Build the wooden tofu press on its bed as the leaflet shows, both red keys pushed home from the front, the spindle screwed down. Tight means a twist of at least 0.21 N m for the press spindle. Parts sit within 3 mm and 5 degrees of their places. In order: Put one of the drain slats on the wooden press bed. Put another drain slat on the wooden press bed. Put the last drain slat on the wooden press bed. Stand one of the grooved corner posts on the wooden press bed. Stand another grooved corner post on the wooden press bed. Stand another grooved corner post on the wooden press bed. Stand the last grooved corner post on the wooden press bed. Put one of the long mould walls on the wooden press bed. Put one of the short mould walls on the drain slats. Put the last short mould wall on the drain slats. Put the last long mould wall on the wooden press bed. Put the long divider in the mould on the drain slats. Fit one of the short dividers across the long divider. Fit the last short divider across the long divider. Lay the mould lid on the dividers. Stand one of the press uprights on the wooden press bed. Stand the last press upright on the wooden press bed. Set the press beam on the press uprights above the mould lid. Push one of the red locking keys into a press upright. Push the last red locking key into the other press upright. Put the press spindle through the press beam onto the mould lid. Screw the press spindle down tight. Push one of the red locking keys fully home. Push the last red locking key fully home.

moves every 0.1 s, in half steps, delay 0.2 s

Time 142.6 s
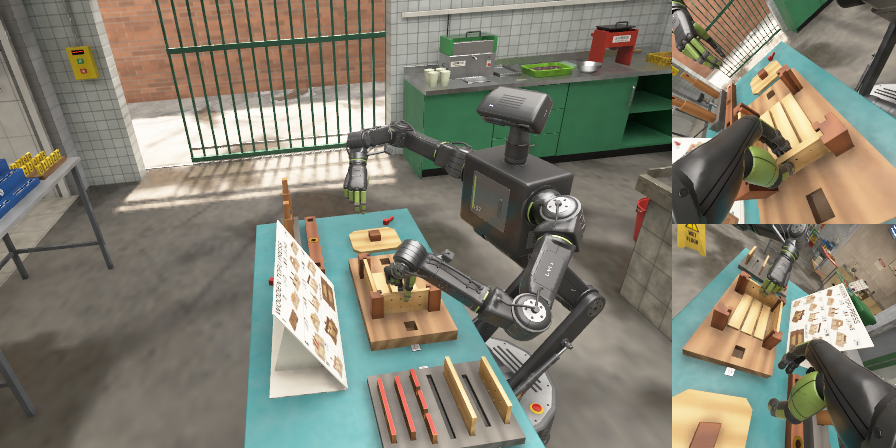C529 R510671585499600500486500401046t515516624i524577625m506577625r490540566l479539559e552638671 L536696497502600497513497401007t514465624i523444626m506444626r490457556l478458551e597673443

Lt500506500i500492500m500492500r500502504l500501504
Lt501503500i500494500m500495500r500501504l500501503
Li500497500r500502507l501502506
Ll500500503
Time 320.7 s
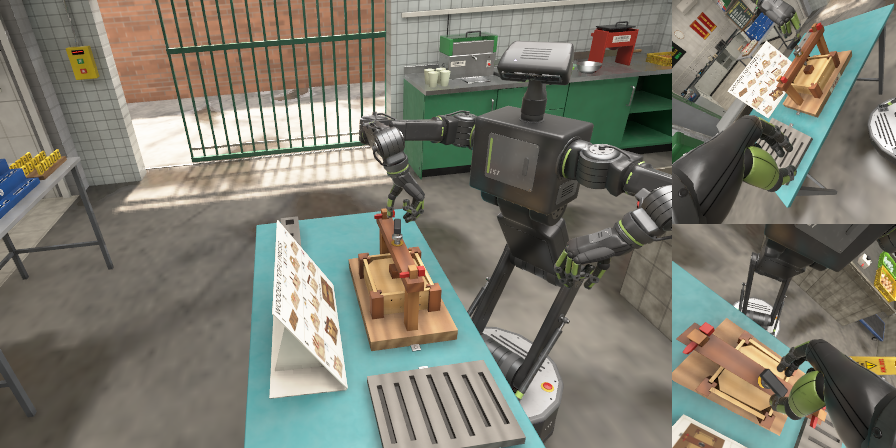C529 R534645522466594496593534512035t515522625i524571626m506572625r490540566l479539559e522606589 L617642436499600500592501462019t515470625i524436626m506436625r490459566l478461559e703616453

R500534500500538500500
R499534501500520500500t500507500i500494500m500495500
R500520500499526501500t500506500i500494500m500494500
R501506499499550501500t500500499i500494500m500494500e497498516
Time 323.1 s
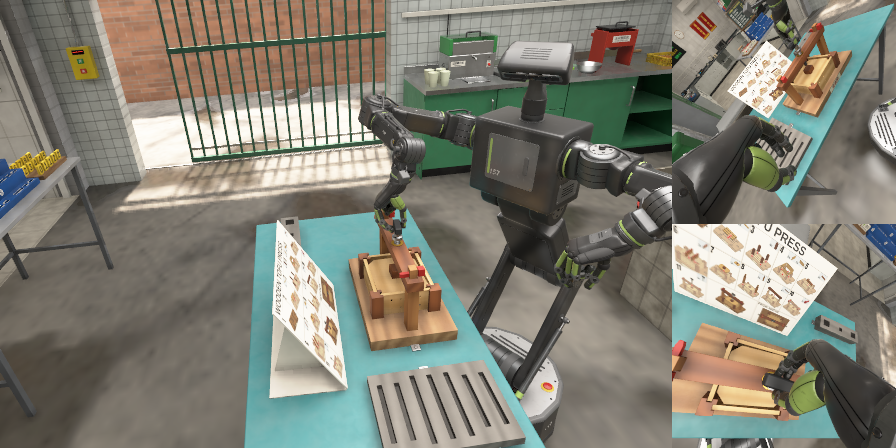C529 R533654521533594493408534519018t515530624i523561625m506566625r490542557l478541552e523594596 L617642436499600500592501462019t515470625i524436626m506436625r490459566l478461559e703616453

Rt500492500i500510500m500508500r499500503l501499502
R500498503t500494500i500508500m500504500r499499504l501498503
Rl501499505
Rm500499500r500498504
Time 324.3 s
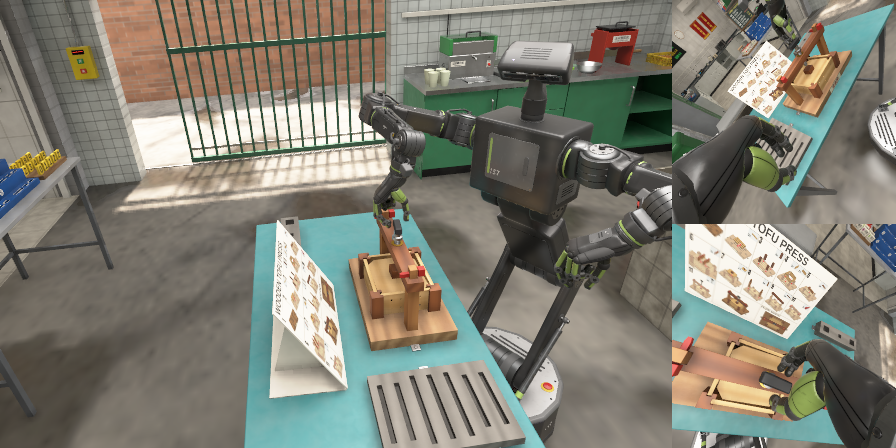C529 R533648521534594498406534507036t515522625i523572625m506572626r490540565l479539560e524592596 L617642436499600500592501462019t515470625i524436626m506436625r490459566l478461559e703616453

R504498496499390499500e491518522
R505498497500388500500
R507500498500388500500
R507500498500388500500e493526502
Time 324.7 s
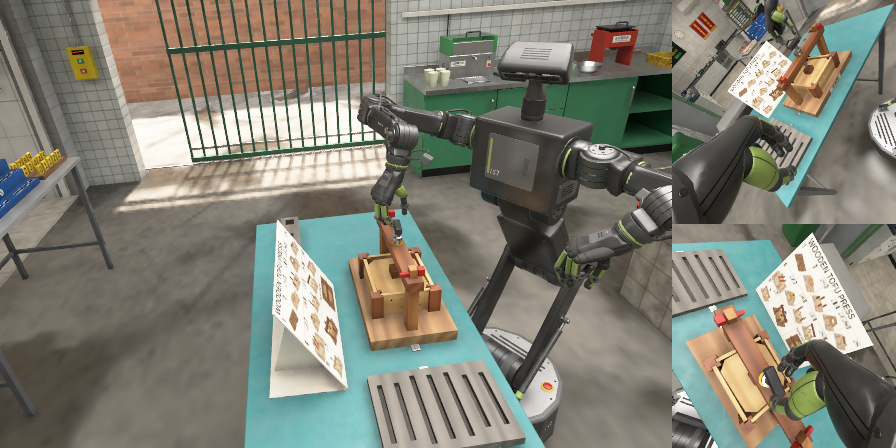C529 R533646521527594522427535442036t515522625i523572625m506572626r490540566l479539560e523594601 L617642436499600500592501462019t515470625i524436626m506436625r490459566l478461559e703616453

R507498501499388499500
R509498502499388499500
R509498505499386499500e498522485
R510498506500386500500
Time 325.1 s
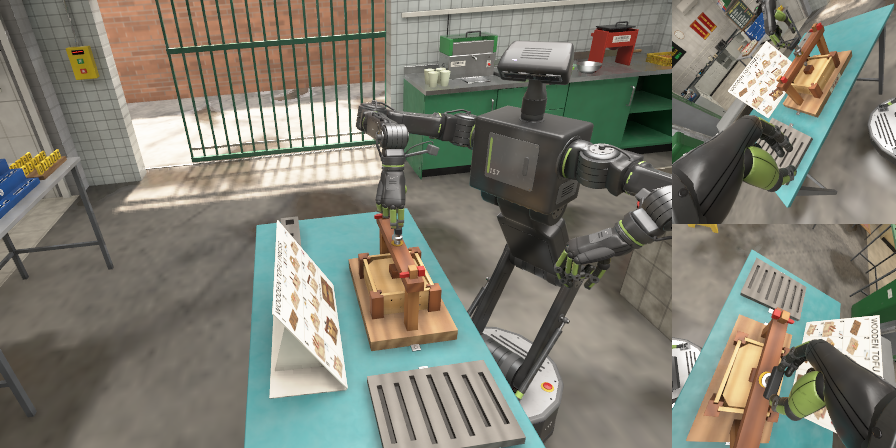C529 R533646520506594534484535408036t515522625i523572625m506572626r490540566l479539560e521600601 L617642436499600500592501462019t515470625i524436626m506436625r490459566l478461559e703616453

R507498507499388501500
R506500508499388499500
R505498510499386499500e504516469
R503498511500390500500e507504468
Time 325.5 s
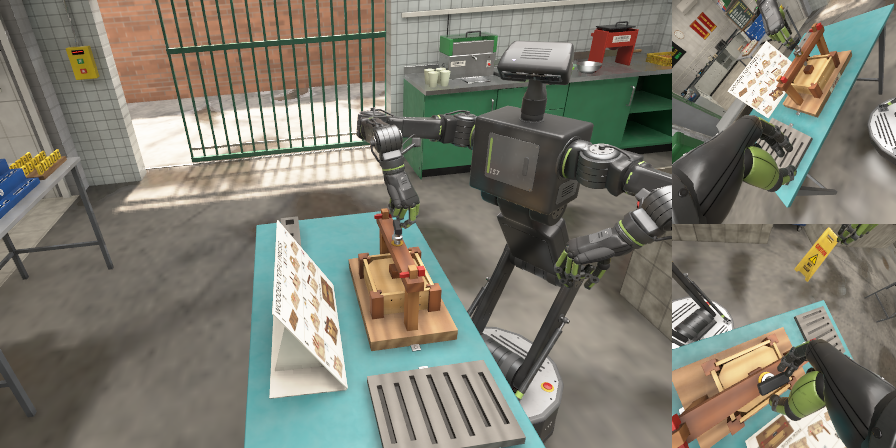C529 R534646521476594524566535433036t515522625i523572625m506572626r490540566l479539560e521605597 L617642436499600500592501462019t515470625i524436626m506436625r490459566l478461559e703616453

R503498511500404500500
R502500510500426500500
R500498506500456500500
R499498504
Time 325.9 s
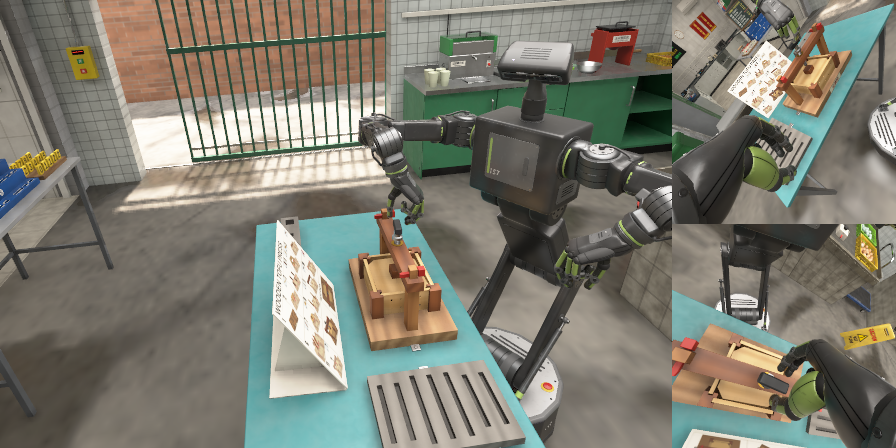C529 R535646521466594501594534496036t515522625i523572625m506572626r490540566l479539560e522607591 L617642436499600500592501462019t515470625i524436626m506436625r490459566l478461559e703616453

hold
hold
R500514503500508500500
R500528503500514500500t500506500i500495500m500494500
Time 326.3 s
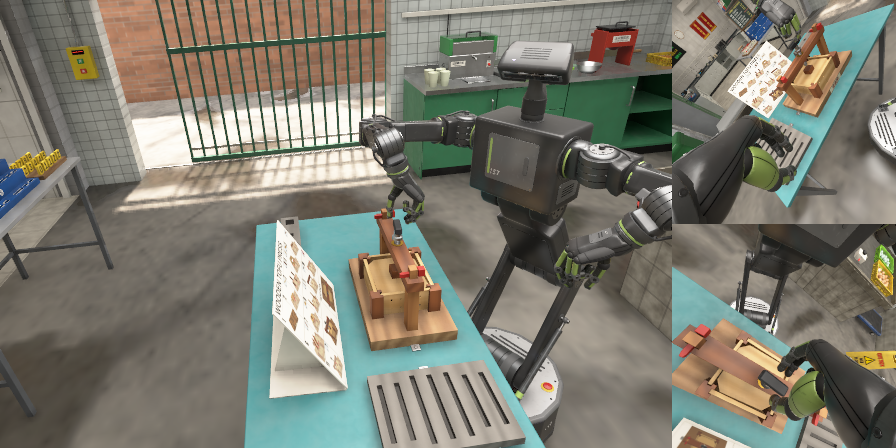C529 R534646521466594497594534509036t515522625i523572625m506572626r490540566l479539560e522608589 L617642436499600500592501462019t515470625i524436626m506436625r490459566l478461559e703616453

R500534506500510500500
R500532503500508500500i500495500m500494500
R500520500500528500500t500505500i500495500m500494500
R501506499500556500500t500505500i500495500m500494500e497494516
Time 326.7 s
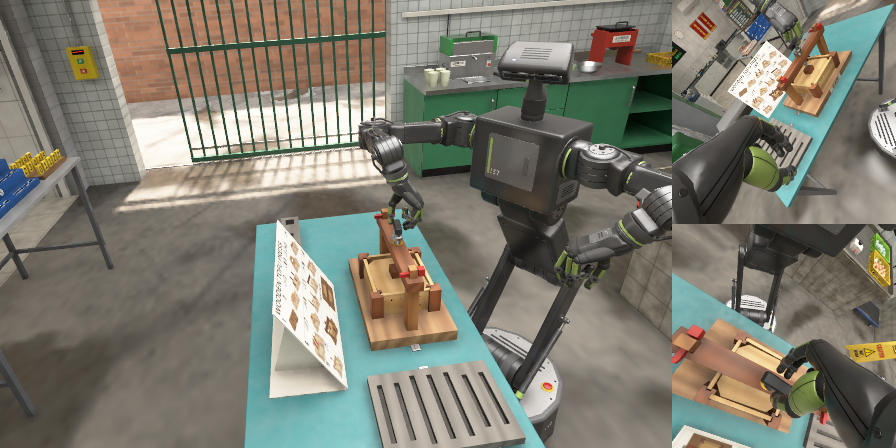C529 R534651522466594499594534502028t515526625i523569625m506568626r490540566l479539560e521610590 L617642436499600500592501462019t515470625i524436626m506436625r490459566l478461559e703616453

R500498497499582501500t500500499i500495500m500494500
R497498497499600501500t500500499i500495500m500500499
R496498496500606500500i500495500m500500499
R494498498500608500500i500495500e497482527
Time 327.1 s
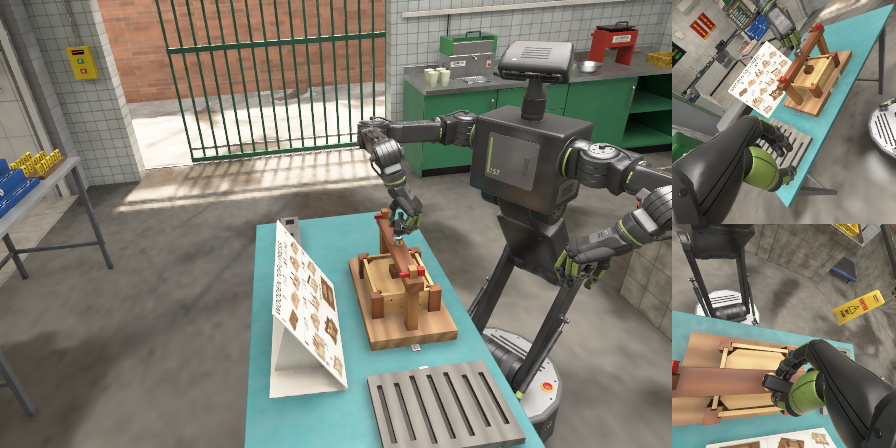C529 R534654521469594515584535459022t514526625i523562626m506563627r490540566l479539560e521610594 L617642436499600500592501462019t515470625i524436626m506436625r490459566l478461559e703616453

R493498499499610501500i500494500
R492498501499612501500t502504499i500498499m500497499
R492498503499612501500t503511498i499496498m500494498r500500498l500500498
R490498505500610500500t504518496i499494497m500491497r500500497l501500497e503472508
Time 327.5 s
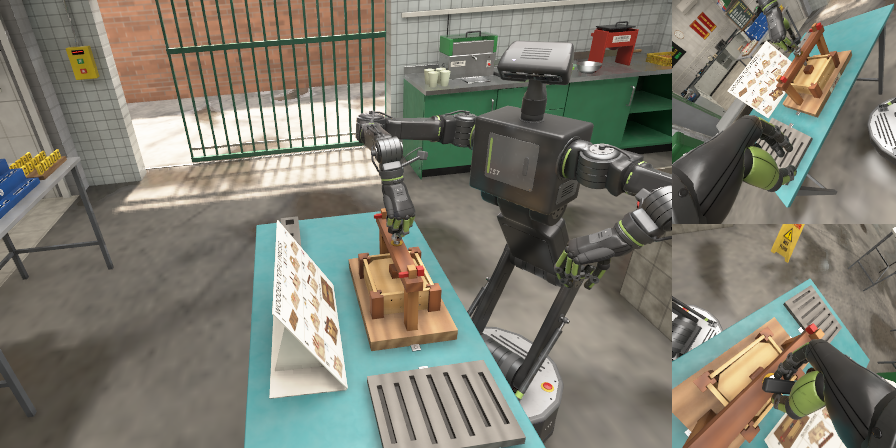C529 R534654521486594532537535414022t513525624i524558626m506565626r490540566l479539560e520607600 L617642436499600500592501462019t515470625i524436626m506436625r490459566l478461559e703616453

R493498505500610500500t503519495i498492497m499490496
R493498507500610500500i498491497m499490496r500500497l501501497
R495498509500610500500r500500497
R495498509501612501500l500500498
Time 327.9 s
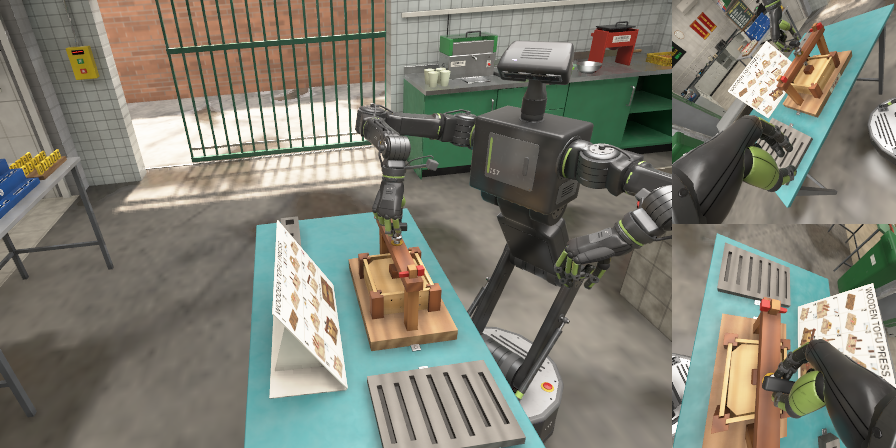C529 R533654521514594532462535414019t514528624i524558626m507565626r490540563l479539557e520602602 L617642436499600500592501462019t515470625i524436626m506436625r490459566l478461559e703616453

R498498509501610501500r500500497l500500498e508478473
R499500510500608500500e510478471
R501498511500592500500r500501497l500501498
R502498510501570499500t502513497i499493498m500493498
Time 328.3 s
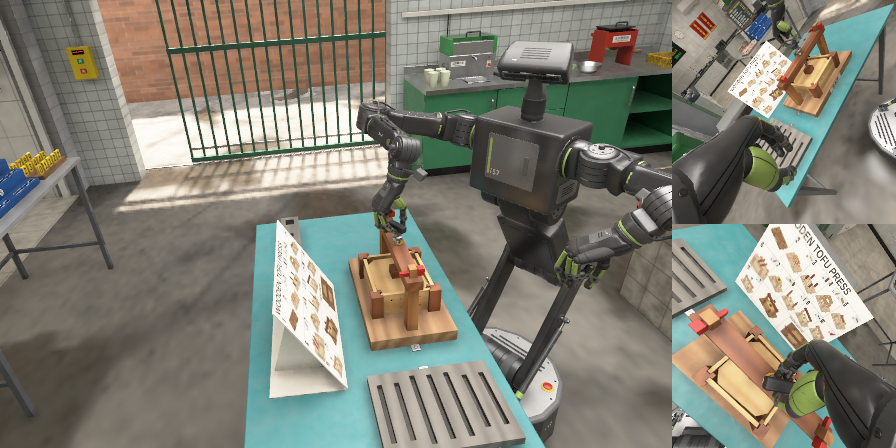C529 R532655521533594508409534478019t514528624i523558626m506564625r490540560l479540554e521599599 L617642436499600500592501462019t515470625i524436626m506436625r490459566l478461559e703616453

R500498506501540499500t501504499i500498499m500497499r500500501l501500500
Rt500499500i500501500m500501500l500499501
R499498504500502500500t500497500i500503500m500503500
R502498504t500496500i500505500m500505500
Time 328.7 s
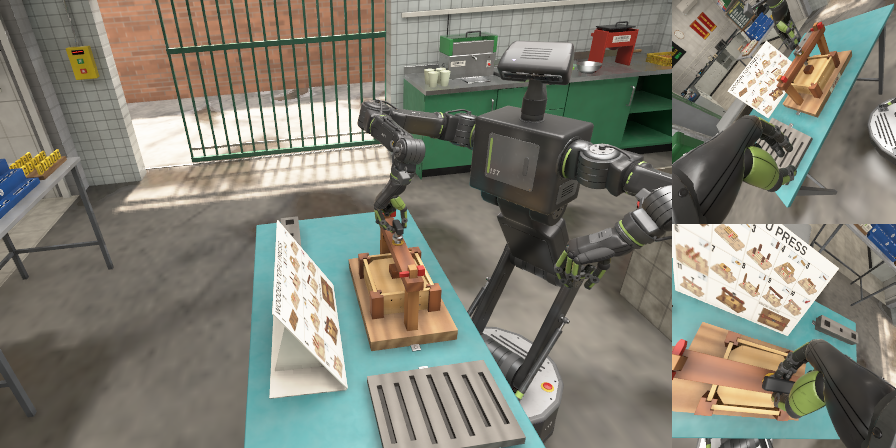C529 R533655522534594493408534518020t514527624i523559626m507565626r491541558l479540553e523597596 L617642436499600500592501462019t515470625i524436626m506436625r490459566l478461559e703616453

Rt501493500i500514500m500508500r500500502l500500502
Rt501496500i500511500r500500504l501499503
Rt501499500m500502500
Ri500501500r499501503l501499502
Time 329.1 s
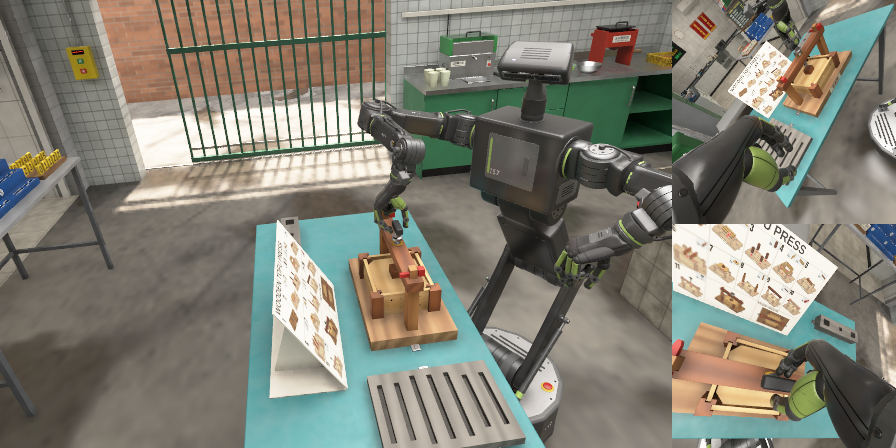C529 R533655522533594493408534519034t514521624i524568626m507572626r491540560l478539555e523597596 L617642436499600500592501462019t515470625i524436626m506436625r490459566l478461559e703616453

Rr499500502l500500502
R500496503r500500502
R500482503r500500502
R500468503500496500500l500500501
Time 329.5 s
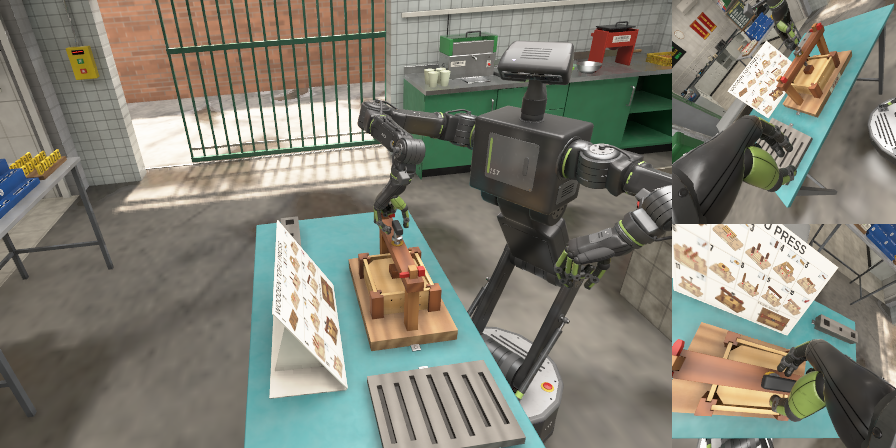C529 R533655522534594493408534519036t515521624i524572626m507572626r490540564l479538558e523597596 L617642436499600500592501462019t515470625i524436626m506436625r490459566l478461559e703616453

R500462500500472500500
R501466499500444500500
R500478497500416500500e497498519
R503492497500398500500e494508522
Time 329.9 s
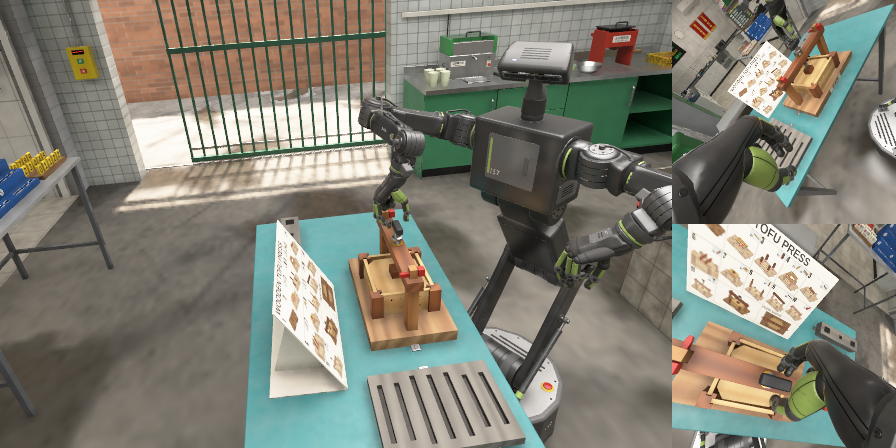C529 R533648521534594498406534505036t515521624i524572626m507572626r490540566l479538559e523595596 L617642436499600500592501462019t515470625i524436626m506436625r490459566l478461559e703616453

R504498496500390500500e493518520
R505500497499386499500
R507498498499388499500
R508498499500386500500
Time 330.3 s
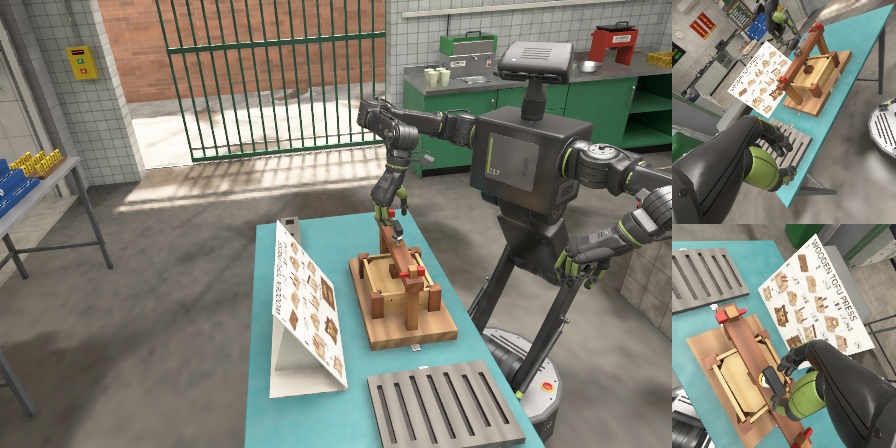C529 R533647521526594523428535440036t515521624i524572626m507572626r490540566l479539559e522597600 L617642436499600500592501462019t515470625i524436626m506436625r490459566l478461559e703616453

R508498499500386500500e496522496
R509498502499388499500
R509498505499390499500
R507500507500388500500e500520479
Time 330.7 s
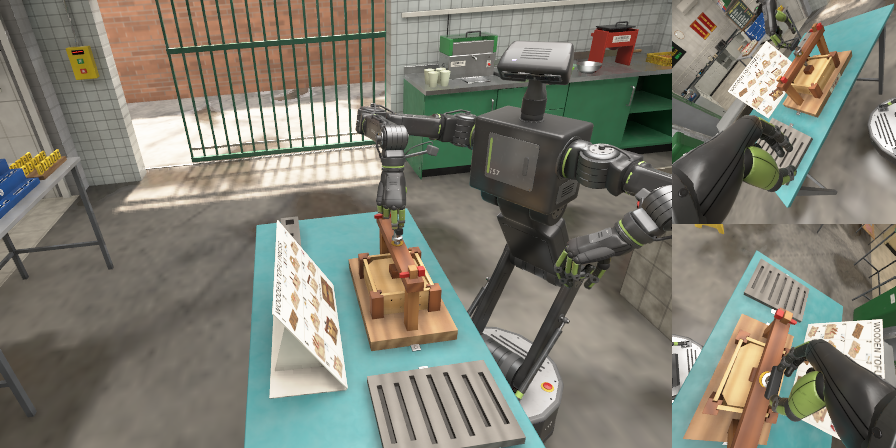C529 R534647520501594535498535406036t515521624i524572626m507572626r490540566l479539559e521602601 L617642436499600500592501462019t515470625i524436626m506436625r490459566l478461559e703616453

R506498508500386500500e503514473
R508498509499386499500e504514469
R506498511499388499500e505514467
R503498511500392500500e506510466
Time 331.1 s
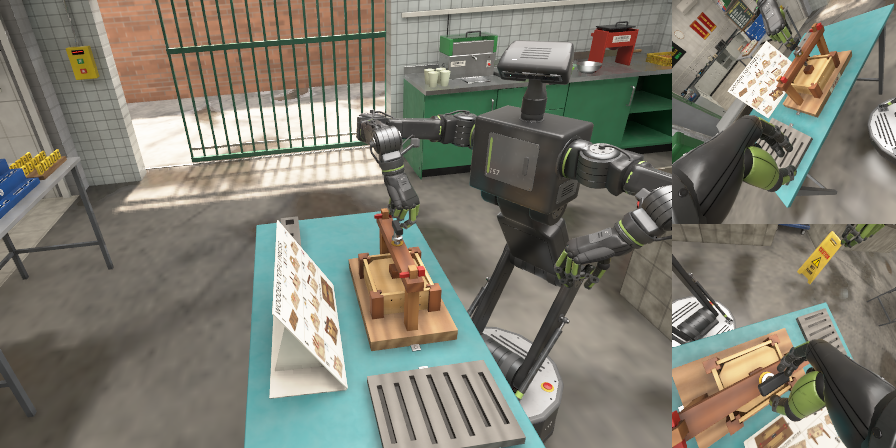C529 R534647521475594524568535435036t515521624i524572626m507572626r490540566l479539559e520606597 L617642436499600500592501462019t515470625i524436626m506436625r490459566l478461559e703616453

R502498510500406500500e507506468
R501498508500428500500e506502476
R500500506500460500500
R499498504500486500500
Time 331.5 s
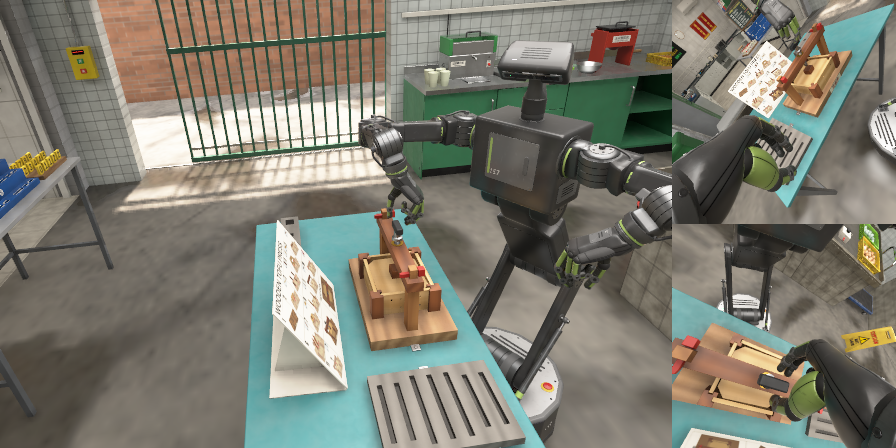C529 R535647521466594501594534498036t515521624i524572626m507572626r490540566l479539559e521608591 L617642436499600500592501462019t515470625i524436626m506436625r490459566l478461559e703616453

hold
hold
R502514504500494500500
R502528504500490500500t500505500i500494500m500494500
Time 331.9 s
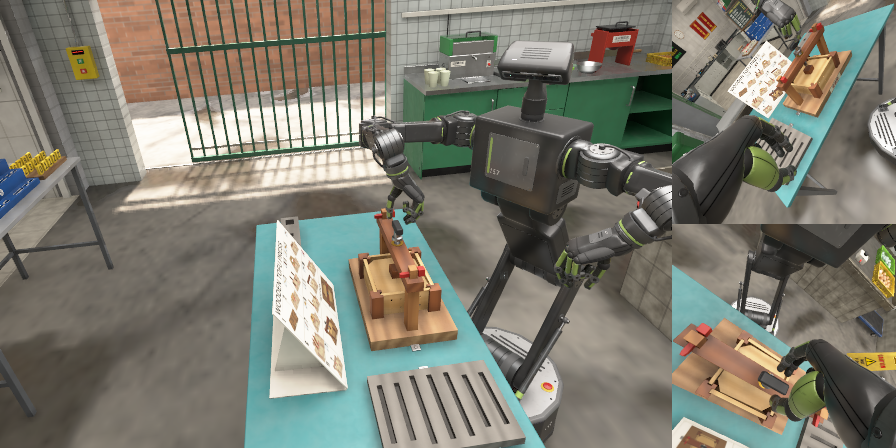C529 R534647522466594497594534510036t515521624i524572626m507572626r490540566l479539559e522609589 L617642436499600500592501462019t515470625i524436626m506436625r490459566l478461559e703616453

R502534504500492500500
R500530503499502501500i500494499m500494499
R500520500500528500500t500504500i500494499m500494499
R500506500500556500500t500499500i500495500m500494500
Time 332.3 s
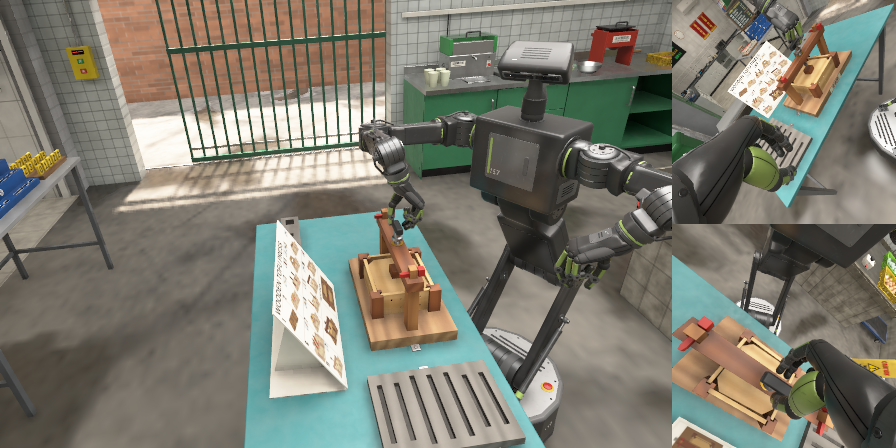C529 R535653522466594495593534514027t515525624i524567626m507567626r490540566l479539559e522611589 L617642436499600500592501462019t515470625i524436626m506436625r490459566l478461559e703616453

R500500497499584501500e494496524
R498498496499604501500i500496500m500501500
R496498496500612500500i500495500e495488530
R494500498499614499500i500495500
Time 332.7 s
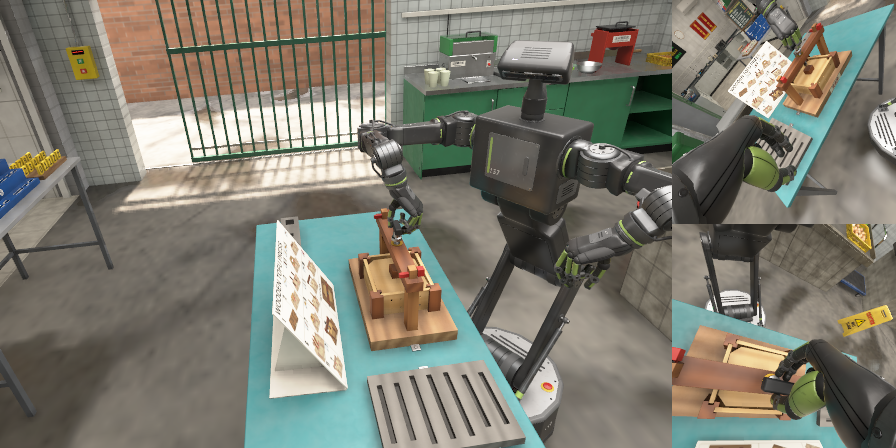C529 R534655521467594512589535469024t514523625i524561626m507563626r490540566l479539559e521613592 L617642436499600500592501462019t515470625i524436626m506436625r490459566l478461559e703616453

R493498499499614501500i500495500
R492498501499616501500e499480523
R492498501500614500500t502509499i499497499m499496499l500501500
R492498503500614500500t503516497i499495498m499493498r500500497l501501498
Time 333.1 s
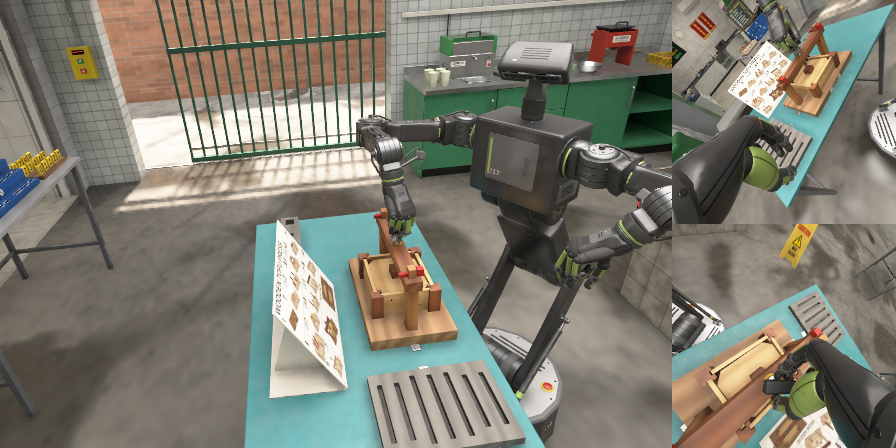C529 R534655521487594532535535413023t514523625i524557626m507566626r490540566l479539559e520610599 L617642436499600500592501462019t515470625i524436626m506436625r490459566l478461559e703616453

R493500505499616501500t503521495i498493497m499491497e502478507
R493500507499614501500t503518495i498491496m499490496r500500497l501500497e504472498
R494500510500614500500t502518495i498490496m499489496r500500497
R494500510500614500500t501512497i499492497m500492497l500500498
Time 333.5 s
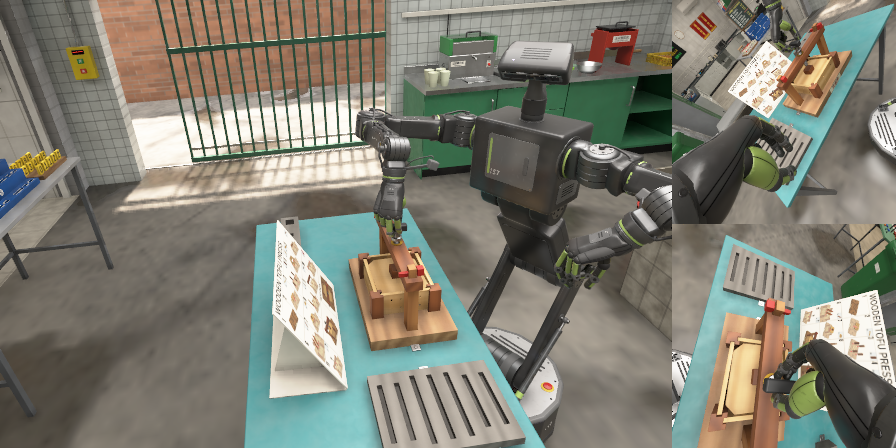C529 R533655521515594530458534416020t514526624i524557626m506565625r490540563l479539557e520606602 L617642436499600500592501462019t515470625i524436626m506436625r490459566l478461559e703616453

R496500510500614500500r500500497l500500498
R499500510501612499500t501515496i498492497r500500497l500501498e508482470
R501498511501598499500t501514497i498493498m499493498l500501498
R502498510501576501500t501510498i499495499m499495499
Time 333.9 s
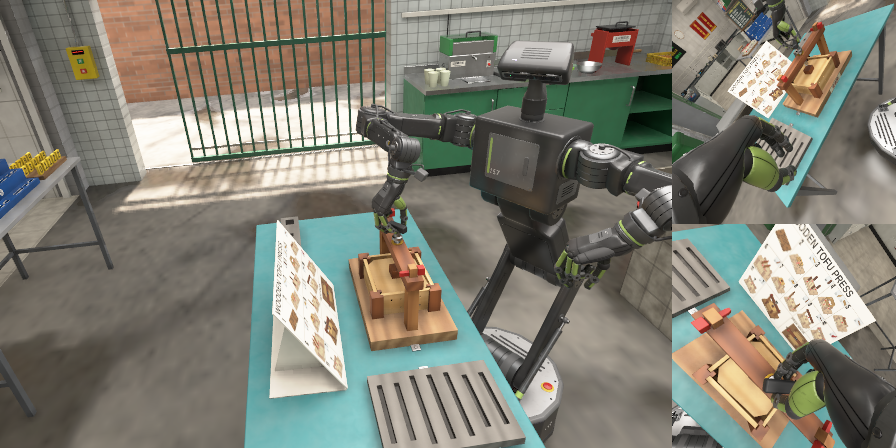C529 R533655521532594512412534466020t514525624i524556625m507564625r490540561l479539555e521602600 L617642436499600500592501462019t515470625i524436626m506436625r490459566l478461559e703616453

R502498507500542500500t500503499i500498499m500498499r500500501l500499500
Rt500499500i500501500m501501500l500499501
Rt500497500i500503500m500503500
Rt500496500i500505500m500505500
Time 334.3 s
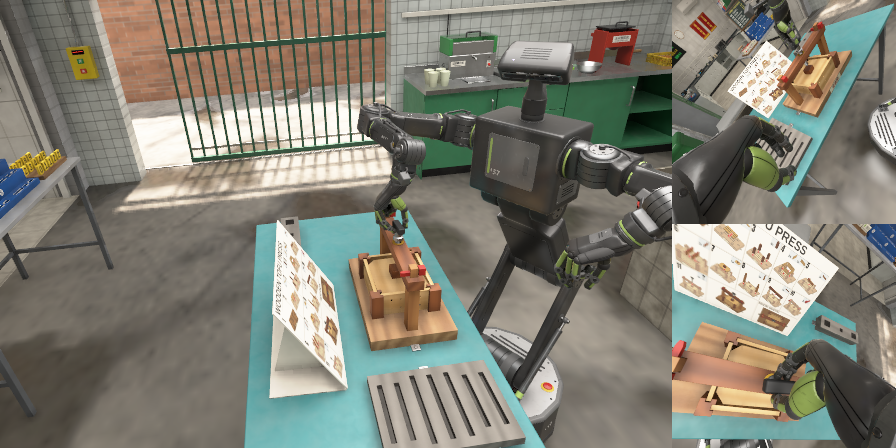C529 R533655522533594493408534518022t514524624i524556625m507564625r490540559l479540553e522600596 L617642436499600500592501462019t515470625i524436626m506436625r490459566l478461559e703616453

R500498503t501494500i501514500m499508500r500500502l500500502
R500498503500500500500t501497500i500514500l501499503
Rt501501500i500509500r500500502
Rm500499500r500500502l501499502
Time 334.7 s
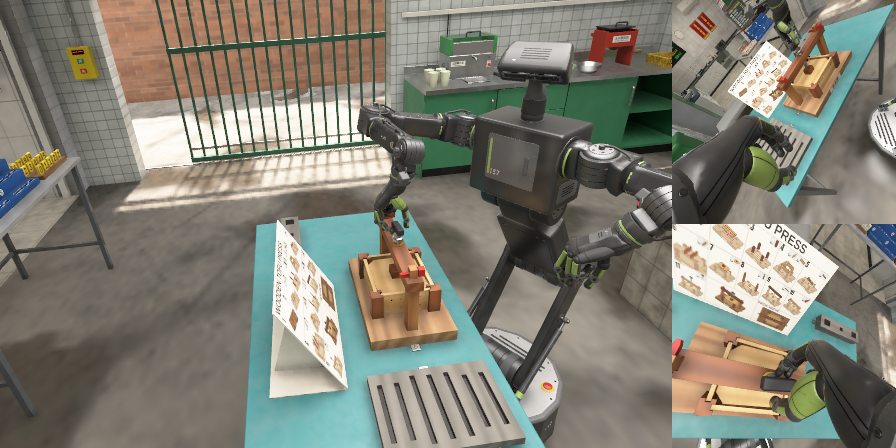C529 R533655522534594493408534518035t514519624i524566626m507571625r490540561l478539555e522600596 L617642436499600500592501462019t515470625i524436626m506436625r490459566l478461559e703616453

Rr500500502l500500502
R500496503t500502500r500500502
R500482503t500501500r500500502
R500468503500496500500r500500502l500501501
R500462500500472500500
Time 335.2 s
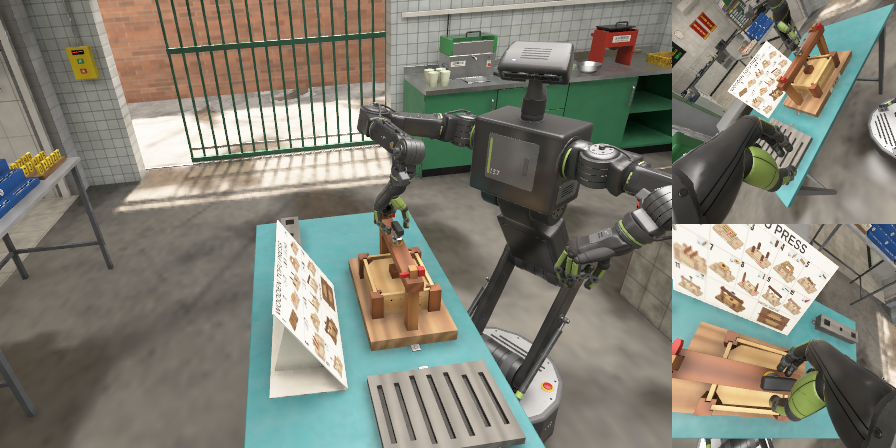C529 R533655522534594493408534518036t515521624i524572626m506572625r490540564l479538558e522600596 L617642436499600500592501462019t515470625i524436626m506436625r490459566l478461559e703616453

R501466499500444500500
R501478496500416500500l500500501
R502490494499398499500e494508522
R504498496499388499500e494512522
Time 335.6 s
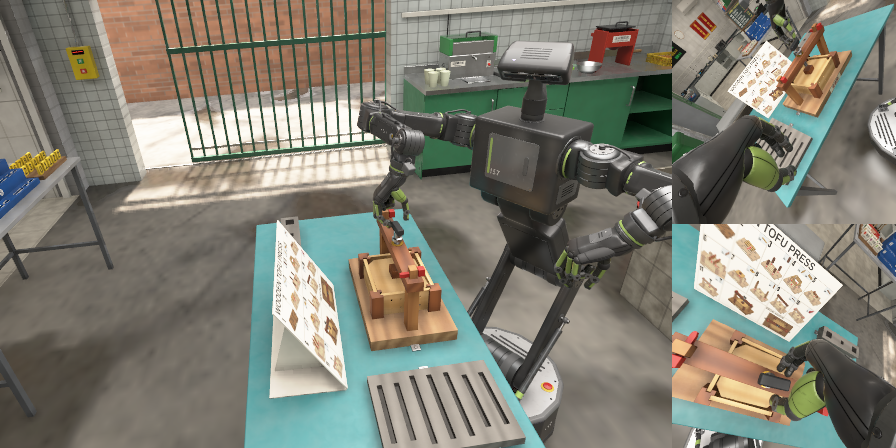C529 R533649522534594498406534505035t515522624i524572626m506572625r490540566l479539559e522598597 L617642436499600500592501462019t515470625i524436626m506436625r490459566l478461559e703616453

R505498497500388500500
R507500498499388501500
R508498499497386500500
R509498502500386500500
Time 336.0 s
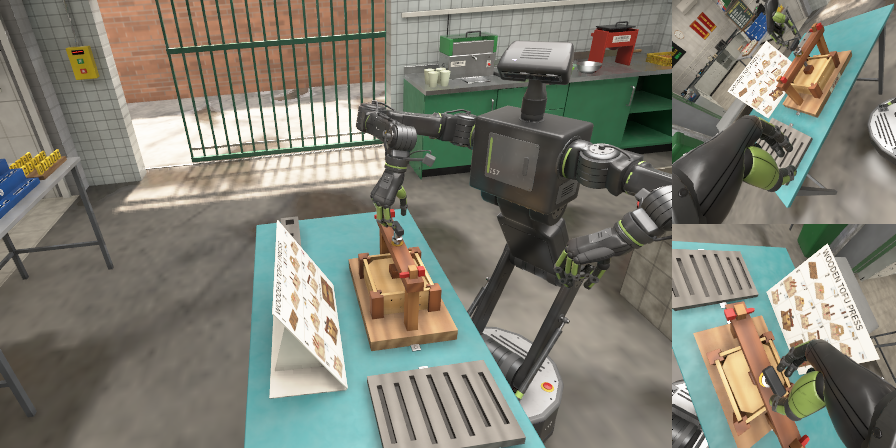C529 R533647521526594523428535439035t515522624i524572626m506572625r490540566l478539560e521600601 L617642436499600500592501462019t515470625i524436626m506436625r490459566l478461559e703616453

R507498504500386500500e498520490
R509500505499386499500e500514482
R509500505499388499500
R507498507500388500500
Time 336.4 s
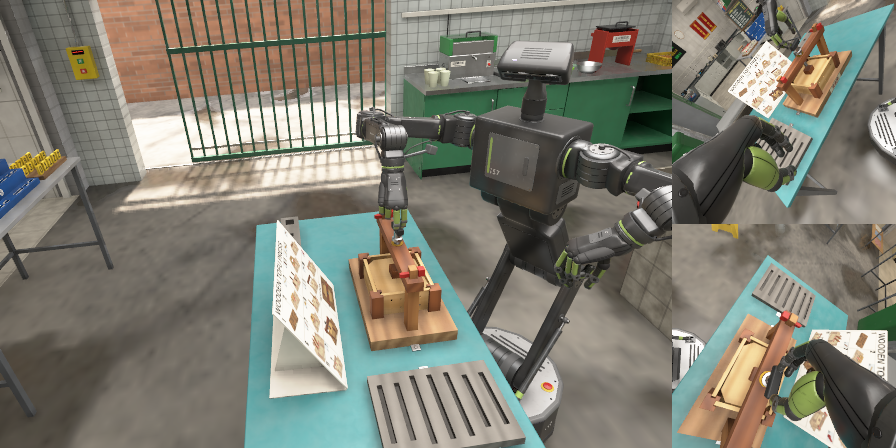C529 R534647521501594535497535406035t515522624i524572626m506572625r490540566l478539560e520606600 L617642436499600500592501462019t515470625i524436626m506436625r490459566l478461559e703616453

R508498509500386500500
R506498511500388500500
R503500511500390500500e507504471
R502498510500408500500
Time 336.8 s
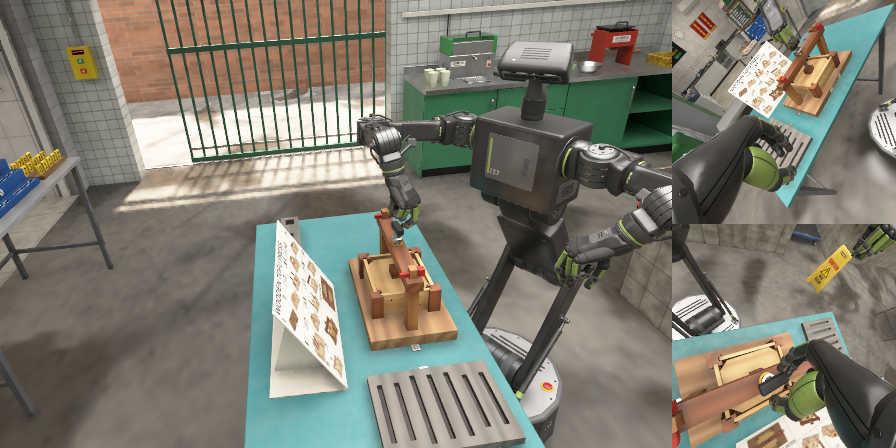C529 R534647521473594521575534443035t515522624i524572626m506572625r490540566l478539560e520609595 L617642436499600500592501462019t515470625i524436626m506436625r490459566l478461559e703616453

R501498508500430500500
R500498506500458500500
hold
hold
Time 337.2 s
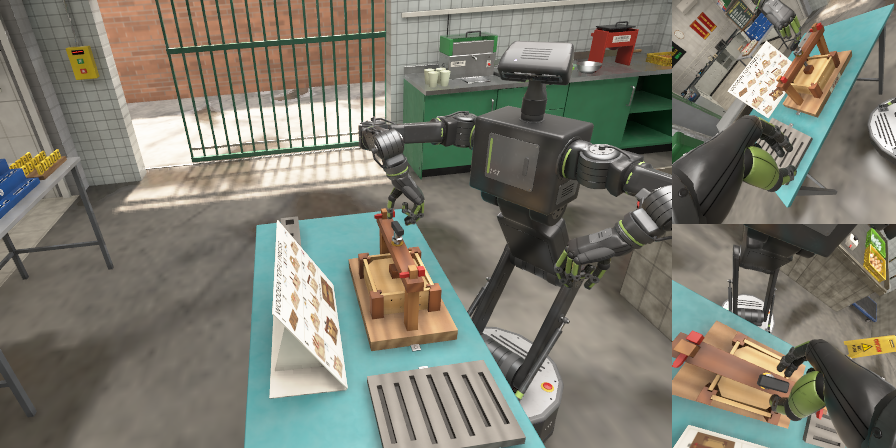C529 R535647522466594499594534504035t515522624i524572626m506572625r490540566l478539560e522610589 L617642436499600500592501462019t515470625i524436626m506436625r490459566l478461559e703616453

hold
R499514504500496500500
R499528504500492500500t500505500i499494500m500495500
R499536504500494500500
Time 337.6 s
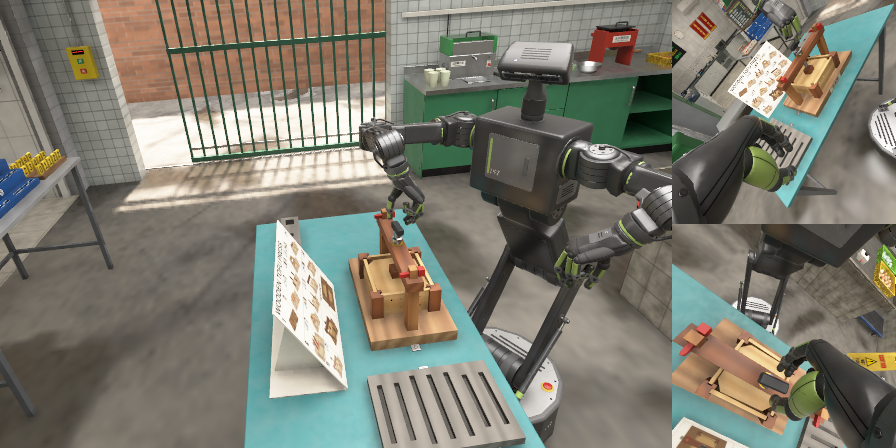C529 R534647522466594497593534510035t515522624i524572626m506572625r490540566l478539560e522611589 L617642436499600500592501462019t515470625i524436626m506436625r490459566l478461559e703616453

R500532503500502500500t500505500i500494500m500495500
R501518501500528500500t500505500i500494500m500495500
R501504499499558501500t500504500i500494500m500495500e497498513
R500498497499584501500t500499500i500494500m500495500
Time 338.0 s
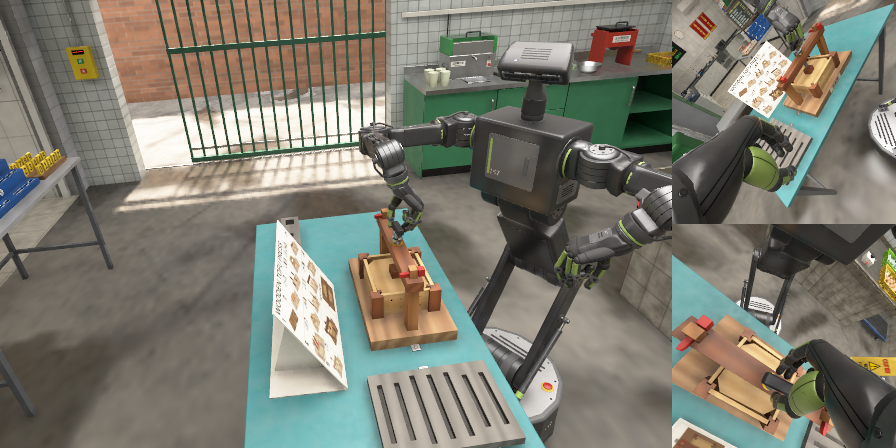C529 R534654522466594496593534513025t515526624i523566626m506567625r490540566l478539560e521614589 L617642436499600500592501462019t515470625i524436626m506436625r490459566l478461559e703616453

R498498496499604501500i500494500m500500499
R496500496499612499500i500494499e494490534
R493500496499614499500i500493499
R493498499499614501500t502508499i500498499m499496499
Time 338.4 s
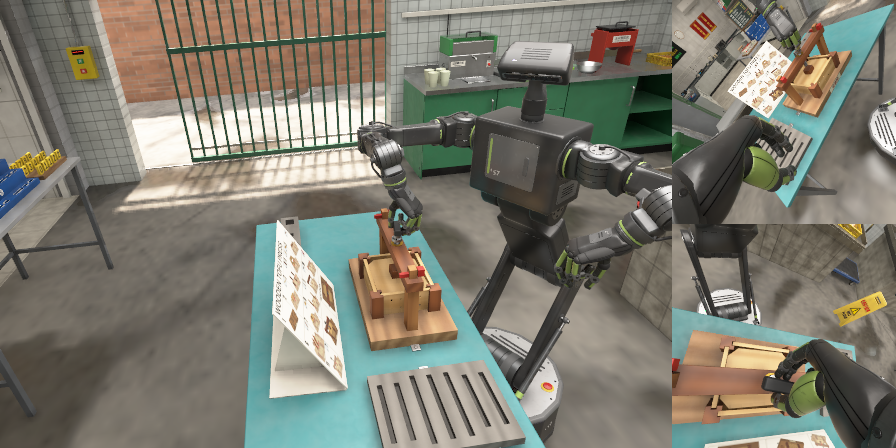C529 R534655521468594515585535460022t514525625i524559626m507564626r490540566l478539560e520614594 L618642436499600500592501462019t515470625i524436626m506436625r490459566l478461559e703617453

R492498501499614501500t503515497i499496498m499492498r500500498l501500498
R492498503499614501500t504521495i498494497m499490497r500500497
R492498503500614500500i498491497m500489497l501500497e501476511
R493500505500614500500r500500497l501500497
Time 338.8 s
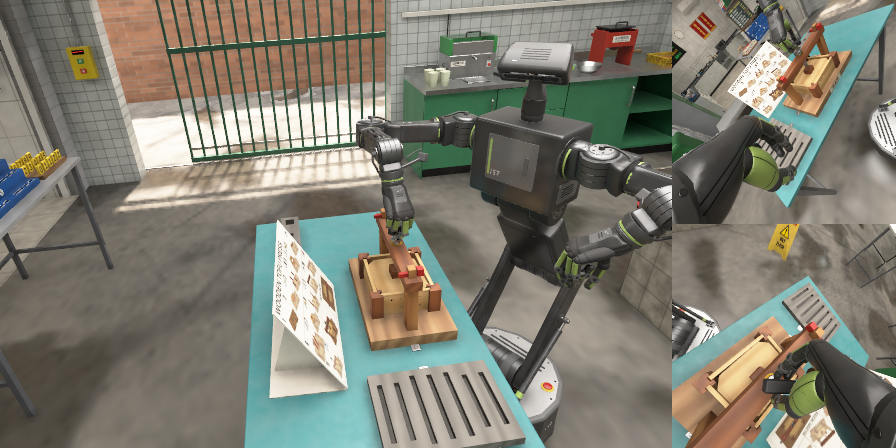C529 R534655521487594532535535413022t513525625i524557626m506566625r490540566l478539560e520611600 L617642436499600500592501462019t515470625i524436626m506436625r490459566l478461559e703617453

R492500506500614500500t502518495r500500497
R494500510500614500500m499490496r500500497l500500498
R495500512501614501500r500500497l500500498e505482483
R496500510501614501500e507480471
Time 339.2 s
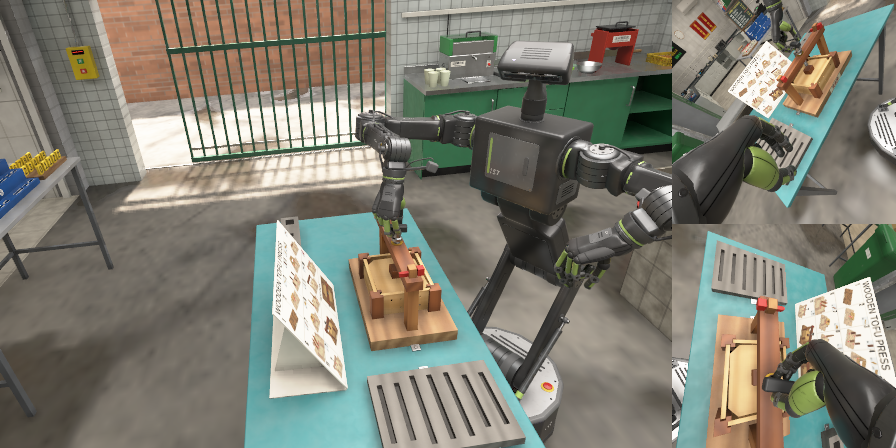C529 R533655521516594530458534416019t515527625i524557626m507564626r490540562l479539556e520607602 L617642436499600500592501462019t515470625i524436626m506436625r490459566l478461559e703616453

R499500510500612500500r500501497l500501498e507486468
R499500510500596500500e505492473
R502498510501574499500t501514496i498494497m499493497
R502498507501542499500t500505499i499498499m500498499r500500501l500499500
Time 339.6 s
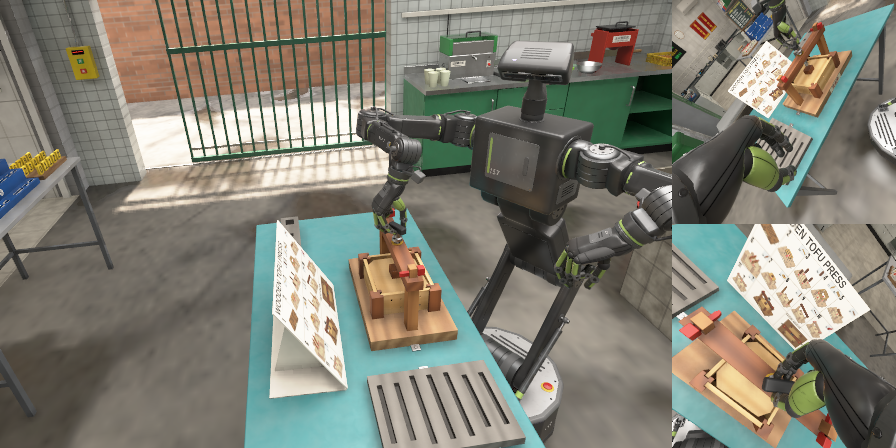C529 R532656521533594505407534485019t515527625i524557626m507564625r491540559l479539554e521604598 L617642436499600500592501462019t515470625i524436626m506436625r490459566l478461559e703616453

Rt500499500i500501500m500501500l500499501
Rt500497500i500503500m500503500r500499501
Rt500495500i500505500m500505500
Rt501493500i501514500m500509500r500500503l500500503
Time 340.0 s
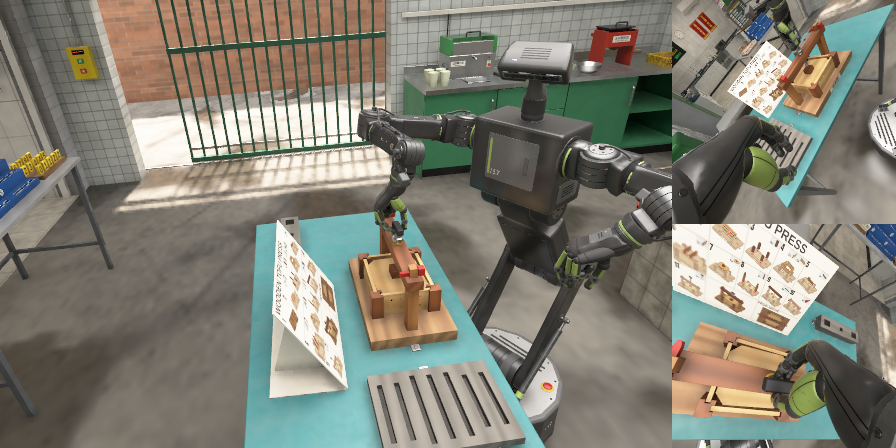C529 R532656522533594493408534519021t514525625i524558625m507565626r491540558l479539553e521603595 L617642436499600500592501462019t515470625i524436626m506436625r490459566l478461559e703616453

Rt501496500i500513500m500507500r500500504
Rt501500500i500508500m500502500r500499503l501499503
Ri499502500r499500502l500500502
Rt500502500r499500502l500500503
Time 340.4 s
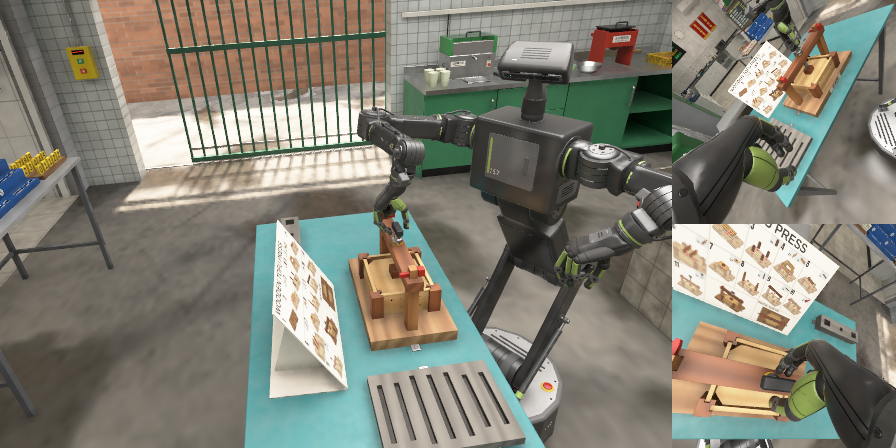C529 R532656522534594494408534518035t515520625i525567626m507572626r491540560l478539555e521603595 L617642436499600500592501462019t515470625i524436626m506436625r490459566l478461559e703616453

R500496503
R500482503r500500502
R500468503500496500500
R501462501500472500500r500501502
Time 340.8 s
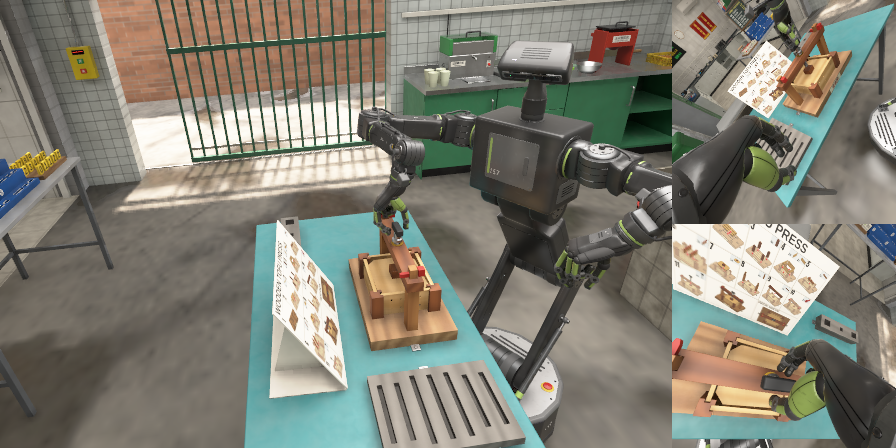C529 R532656522534594494408534518036t515521625i524572626m506572625r490540564l478539559e521603595 L617642436499600500592501462019t515470625i524436626m506436625r490459566l478461559e703616453

R501464499500444500500
R500478497500416500500
R501492496499398499500e496504523
R504498496499390499500
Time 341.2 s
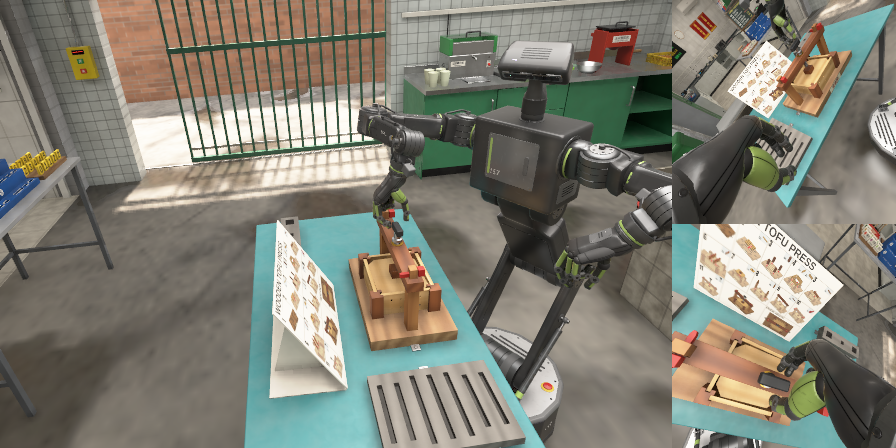C529 R533649522534594501406534499036t515521625i524572626m507572625r490540566l478539559e521601597 L617642436499600500592501462019t515470625i524436626m506436625r490459566l478461559e703616453

R505498497500388500500
R507500498500388500500
R508498499499388499500
R509498502499386499500e497520500
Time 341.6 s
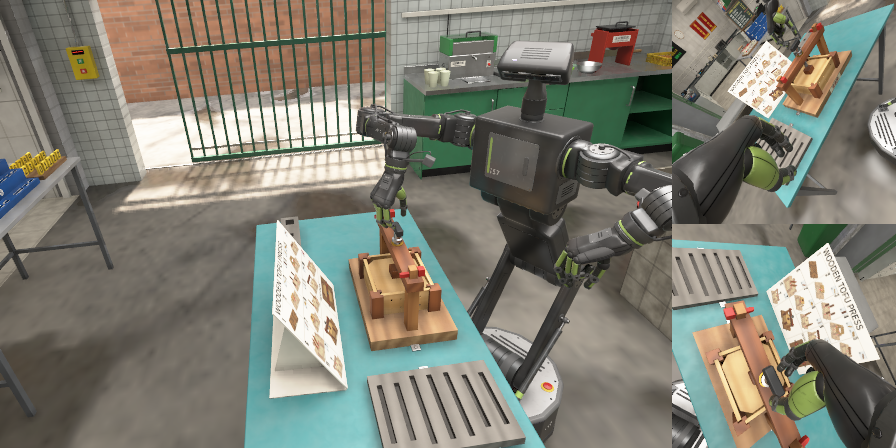C529 R533648521526594523428535439036t515521625i524572626m507572625r490540566l478539559e520603601 L617642436499600500592501462019t515470625i524436626m506436625r490459566l478461559e703616453

R509500502499388499500e499516489
R510498504497386500500e500516482
R509498505499386501500e501518477
R506498508500388500500e504516469
